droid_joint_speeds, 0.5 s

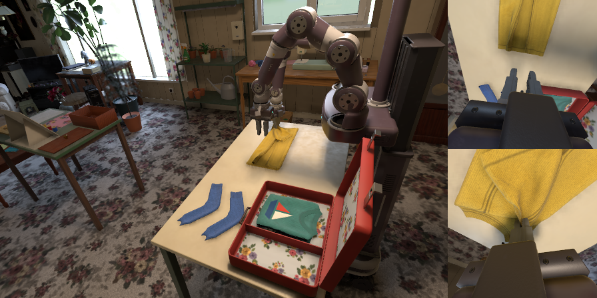R joints 4 46 26 99 0 8 -140, 408 -212 43, -1 0 -100, 68 73 -1, 3. L joints -7 17 28 108 1 27 -89, 396 145 200, 0 0 -100, -99 10 0, 22. Torso joints 744. Base. Camera 127 1117 770, 37 -76 -54, -92 -37 -11

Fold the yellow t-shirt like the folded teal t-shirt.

[0.08, 0.04, -0.02, -0.04, 0.06, 0.01, -0.45, 1.00, 0.00, 0.00, 0.00, 0.00, 0.00, 0.00, 0.00, 0.77, 0.000, 0.000, 0.000, 0.000]
